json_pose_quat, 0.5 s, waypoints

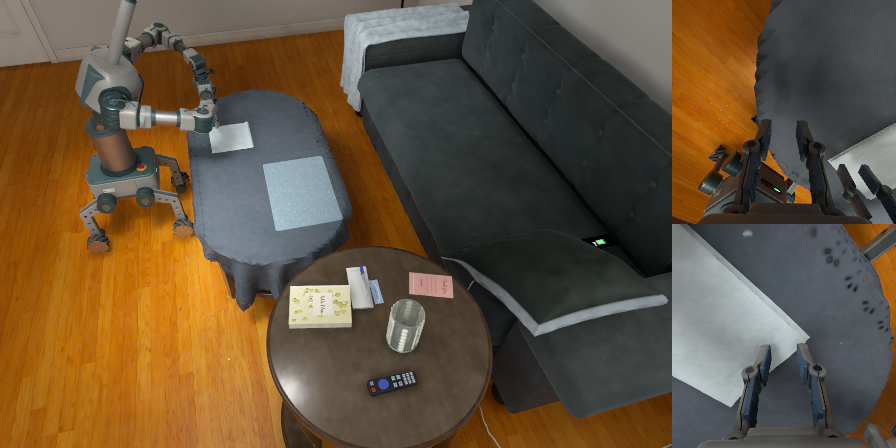R 495 82 40, 0 0 -100, -72 70 0, 33. L 475 264 73, 0 -1 -100, 71 -71 1, 32. Base. Camera 591 -1987 1521, 18 63 -75, 97 -26 1
{"right": {"position": [0.495, 0.082, 0.040], "rotation": [0.002, -0.388, 0.922, 0.002], "gripper": 0.033}, "left": {"position": [0.475, 0.264, 0.073], "rotation": [0.004, 0.923, 0.384, -0.002], "gripper": 0.032}, "base": [0.000, 0.000, 0.000]}

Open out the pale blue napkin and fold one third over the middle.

{"right": {"position": [0.494, 0.081, 0.037]}}
